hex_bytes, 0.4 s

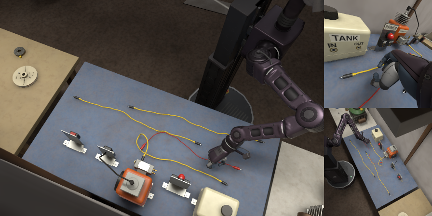R 261 1131 239, 9 94 -32, -96 0 -29, 9, tips 15 24 90, 15 55 92, 6 37 62, -8 34 55, -18 33 50. Base. Camera 1197, 2 91 42, 100 -2 0

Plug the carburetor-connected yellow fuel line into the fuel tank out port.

87385081A92480A4BAE20800800800800800800800800800800800800800800800800800800
